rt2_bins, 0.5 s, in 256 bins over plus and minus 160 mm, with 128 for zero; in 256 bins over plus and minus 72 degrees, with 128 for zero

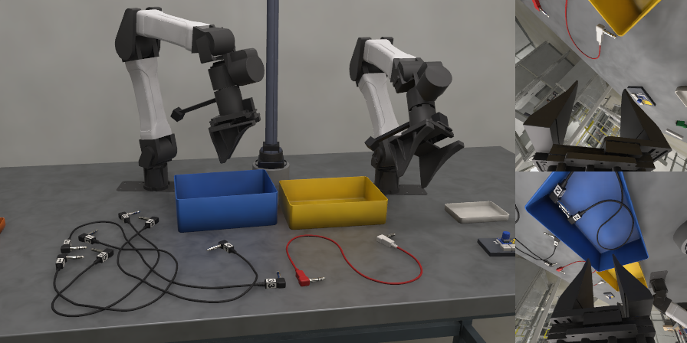R 223 -104 992, 15 25 -96, -98 14 -12, 38. L 292 298 974, 75 -1 -66, -41 78 -47, 75. Camera 1325 5 1369, -94 -3 -35, -3 100 0

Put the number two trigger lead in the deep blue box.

0 116 112 166 131 126 104 117 128 128 128 128 128 128 0
